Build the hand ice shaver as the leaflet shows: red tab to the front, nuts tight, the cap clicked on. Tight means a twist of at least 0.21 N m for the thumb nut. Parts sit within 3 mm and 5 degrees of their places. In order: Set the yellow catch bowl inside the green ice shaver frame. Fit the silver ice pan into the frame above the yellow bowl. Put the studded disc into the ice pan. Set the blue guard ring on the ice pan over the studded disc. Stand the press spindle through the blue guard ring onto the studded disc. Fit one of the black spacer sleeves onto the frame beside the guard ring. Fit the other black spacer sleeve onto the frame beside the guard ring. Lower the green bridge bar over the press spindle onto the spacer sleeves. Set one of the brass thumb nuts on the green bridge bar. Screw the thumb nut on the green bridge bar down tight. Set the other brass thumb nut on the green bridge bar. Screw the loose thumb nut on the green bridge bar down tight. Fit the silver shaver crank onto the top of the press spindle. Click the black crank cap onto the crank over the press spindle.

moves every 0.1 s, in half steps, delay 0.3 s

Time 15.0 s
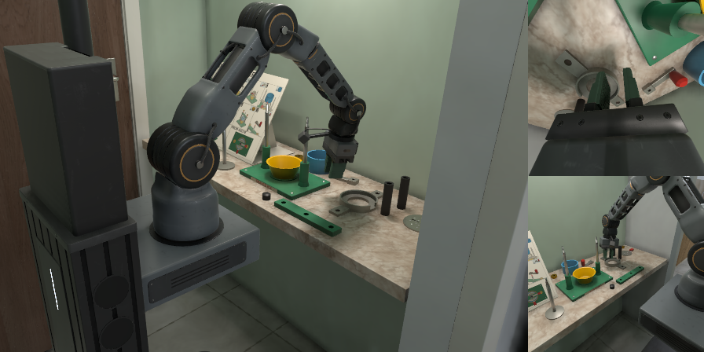C524 R552633552492599508472490595024e503530506

R533512509497492495500
R519508505
hold
hold
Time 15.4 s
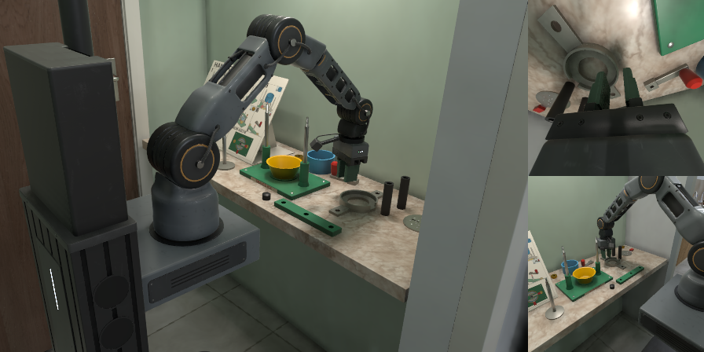C524 R562636554499600500458500591024e508536510

hold
R500514502
R497530504
R497542504
R500542502
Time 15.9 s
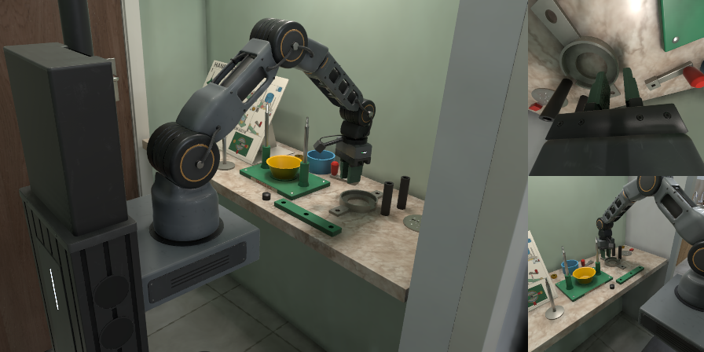C524 R563637554500600500457500590024e509538511

R500534502
R500524500
R500512500
hold
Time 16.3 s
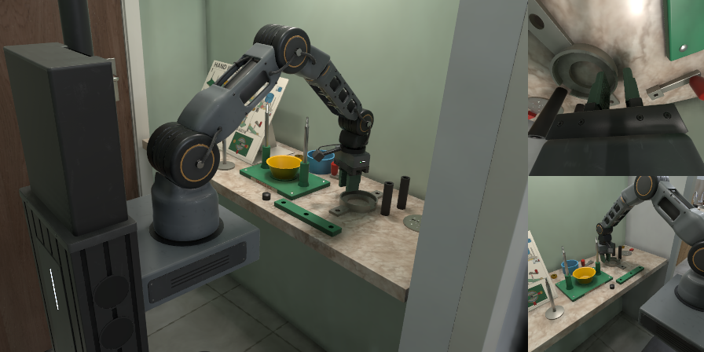C524 R563645555500600500457500591024e511542513

hold
R498500500500500498476
hold
R500498500
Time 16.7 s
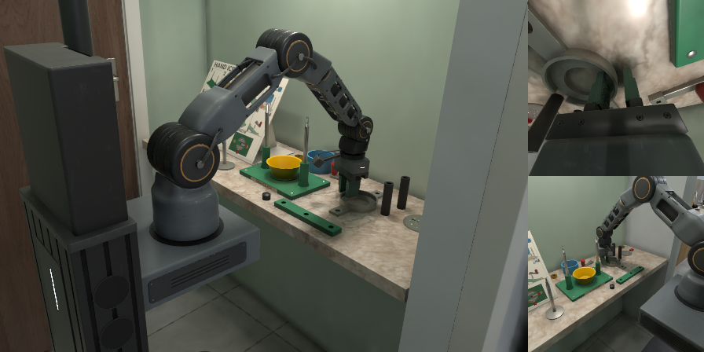C524 R563648555500600500457500591024e512544514

hold
hold
hold
hold
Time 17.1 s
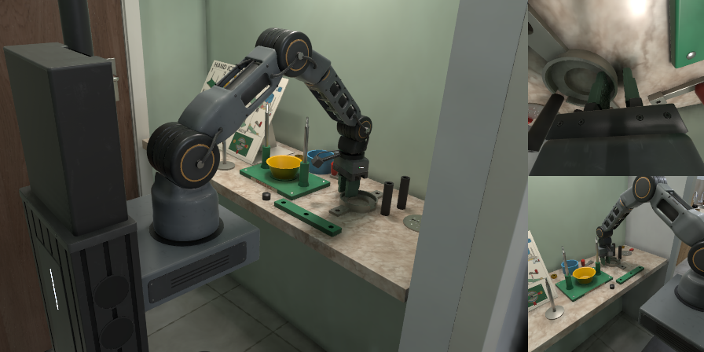C524 R563648555500600500457500590019e512544514

hold
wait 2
R496484497500502500500
R490464496500504500500
R487440494500512500500
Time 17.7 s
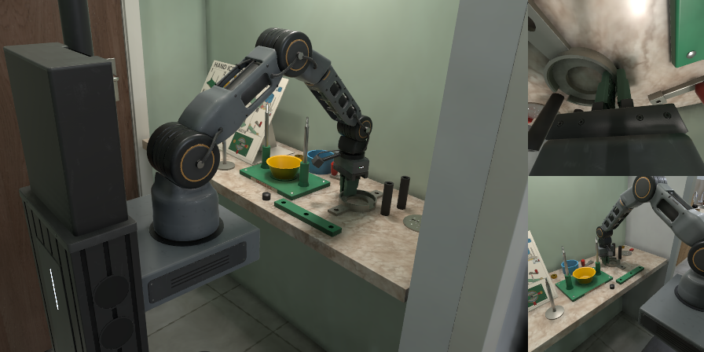C524 R563648555500600500457500590008e512544514

R483428493500520500500
R483426493500528500500
R483430493498534502500
R483434495498536502500
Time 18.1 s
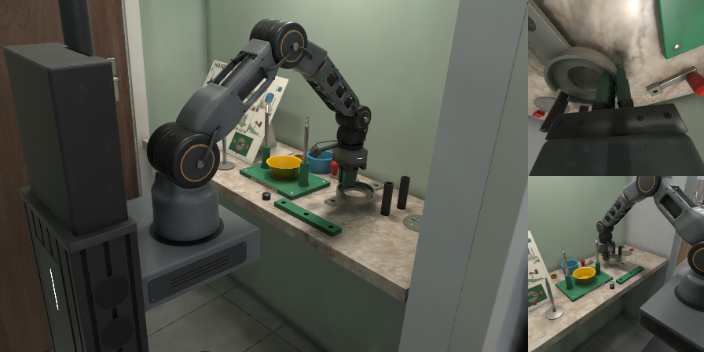C524 R561639554501600500464500593008e509539512

R482436497500536500500
R482436499500536500500
R482436499500536500500
R480440501498534500500
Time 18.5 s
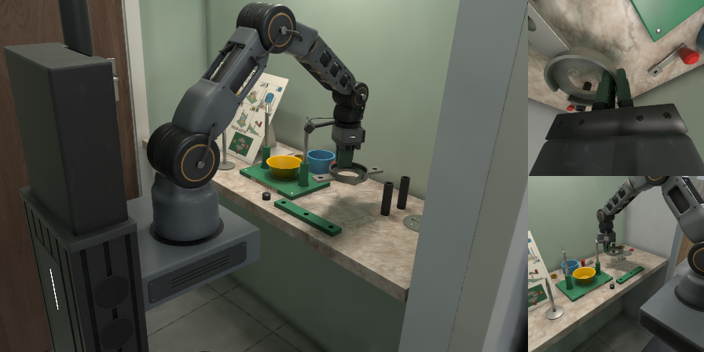C524 R557624553500600500488500599008e502530507

R477440503498534500500
R477438505500536500500
R477440507500536500500
R476442510500536500500
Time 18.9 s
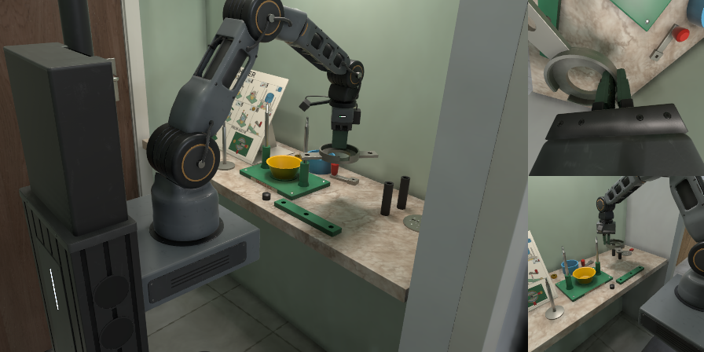C524 R553610553500600499515501599008e496524503

R474444514500536500500
R471446520500536500500
R468450525498536500500
R465458533498536502500
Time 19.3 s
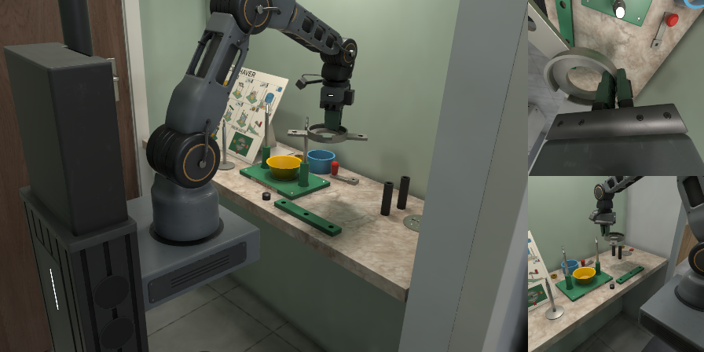C524 R548598555501600500541500591008e490520500

R464464539500536500500
R465476545500536500500
R464488551500536500500
R467500558500534500500
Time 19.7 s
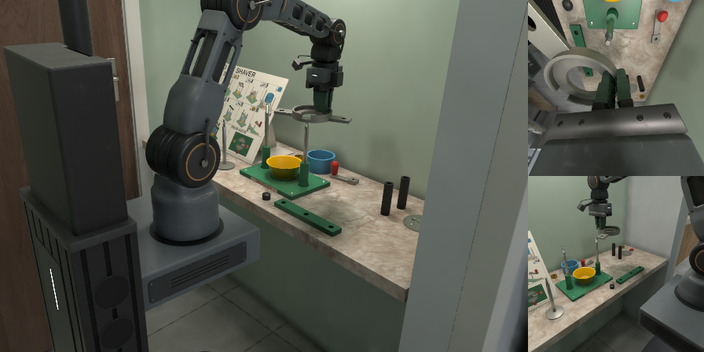C524 R541589560500600499562501578008e485518500

R466506560500534500500
R468512564500530500500
R471518566500522500500
R478516553500512500500
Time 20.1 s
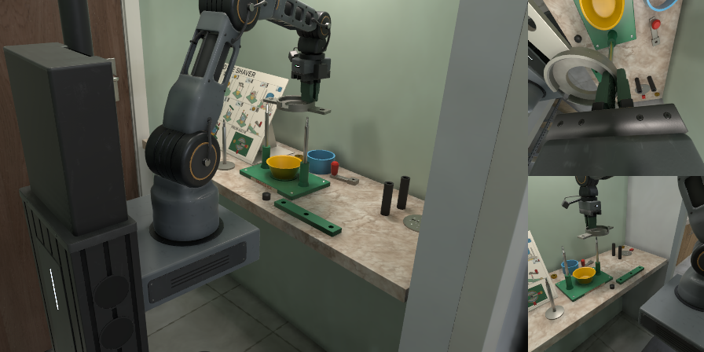C524 R533586572501600499583500556008e484520504

R484510536
R493504517
R499500506502500502500
hold
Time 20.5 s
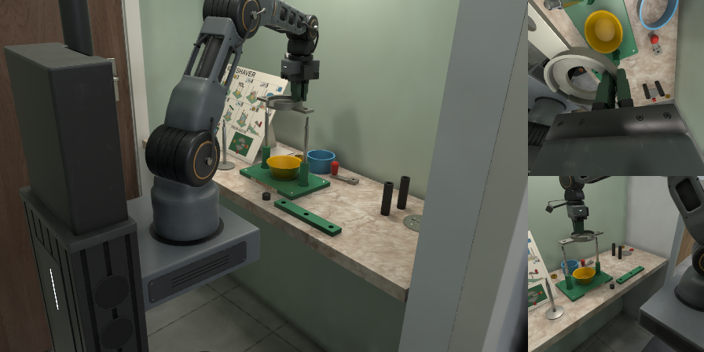C524 R527589584501600498590500544008e485524513

hold
R510504502
R520510503
R518518503502500502500
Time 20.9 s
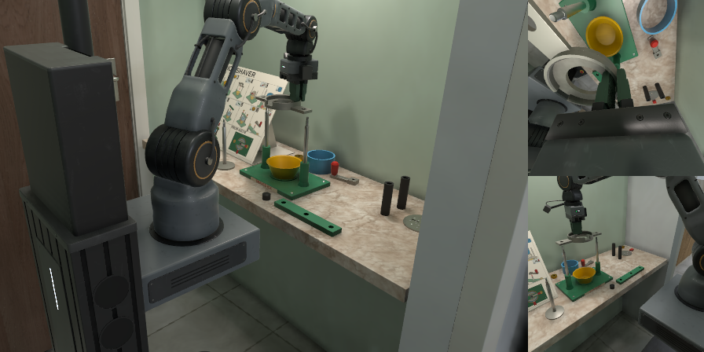C524 R526589586500600499590500544008e485525514

R508522501
R502526500
R500528500
R500528500
